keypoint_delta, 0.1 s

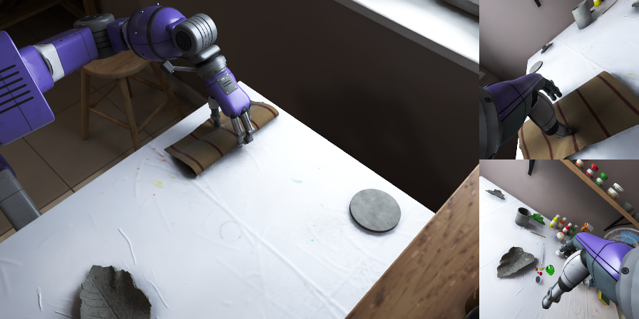R -357 526 296, 0 100 0, 63 0 -77, 96, tips 15 -12 123, 21 106 124, 4 106 125, -13 107 122. L -20 778 696, 4 100 -3, -69 5 72, 66, tips 15 -6 124, 24 -87 125, 7 -88 125, -10 -40 66. Base. Camera 1552, 0 78 62, 100 0 0

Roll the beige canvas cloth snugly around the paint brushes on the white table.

L500507500497500503503500497t500500500i500500500m500500500r500500500
